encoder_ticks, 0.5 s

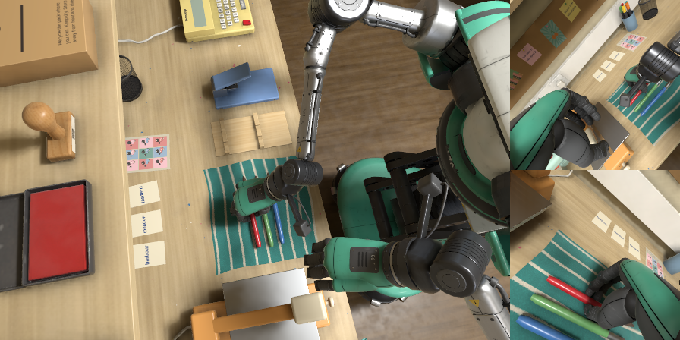R joints 125 19 -116 99 64 -62 91, 588 16 781, 0 1 -100, 100 2 0, 10, tips 14 33 125, 24 57 126, 6 59 125, -10 41 59, -22 41 53. L joints 133 67 -80 127 91 -85 47, 466 170 1013, 0 0 -100, -96 26 0, 33, tips 15 -23 124, 21 -71 125, 4 -71 125, -12 -72 122, -27 -74 109. Torso joints 118. Base. Camera 613 224 1651, -5 -34 -94, -99 15 0
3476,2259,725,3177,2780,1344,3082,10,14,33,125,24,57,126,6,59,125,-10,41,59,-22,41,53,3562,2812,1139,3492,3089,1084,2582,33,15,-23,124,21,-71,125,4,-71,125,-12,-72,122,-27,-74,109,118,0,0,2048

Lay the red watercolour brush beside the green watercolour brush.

3475,2260,725,3177,2779,1344,3083,22,15,27,125,24,66,126,7,65,125,-10,41,61,-21,40,55,3561,2812,1139,3492,3088,1085,2582,33,15,-23,124,21,-72,125,4,-72,125,-12,-72,122,-27,-74,109,119,0,0,2048
